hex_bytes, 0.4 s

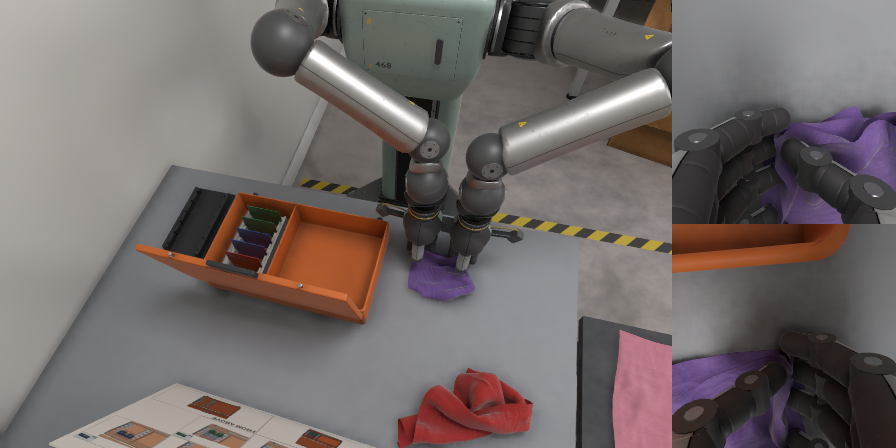R 108 877 508, 1 100 -1, 29 1 96, 1, tips 0 -7 143, 23 7 145, 0 12 147, -23 7 145. L 193 876 480, 0 100 0, -29 0 -96, 1, tips 0 7 143, 23 -5 145, 0 -12 147, -23 -6 146. Base. Camera 896, -7 83 55, 100 9 0

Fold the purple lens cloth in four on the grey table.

7FE81F7FC800800800E628007A381280083480480083380480082F8078007DE802800800800E8F80086580A8007C78038007D37FE8007B37FE800800800
